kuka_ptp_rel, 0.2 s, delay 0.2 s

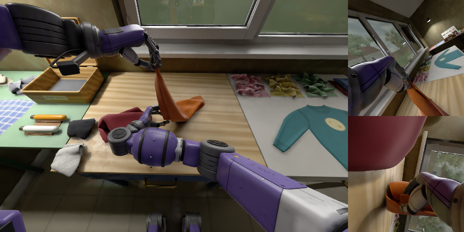R joints 68 -9 -82 80 -34 -115 26, 482 40 864, 30 -84 -46, 95 27 12, 26, tips 15 26 124, 21 67 125, 4 67 125, -12 68 122. L joints 164 53 -142 122 40 10 65, 486 54 1116, 27 -51 -82, -38 72 -57, 0, tips 15 -40 124, 21 -53 125, 3 -49 125, -13 -47 122. Torso joints 421. Base. Head 0 53. Camera 165 0 1294, 61 0 -79, 0 -100 0

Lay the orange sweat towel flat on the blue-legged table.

R: GRIP(13.0)
R: SET_thumb({thumb_x 0.1, thumb_y 2.3, thumb_z 0.0})
R: SET_index({index_x 0.0, index_y -2.6, index_z 0.0})
R: SET_middle({middle_x 0.0, middle_y -2.7, middle_z 0.0})
R: SET_ring({ring_x 0.0, ring_y -3.8, ring_z 0.0})
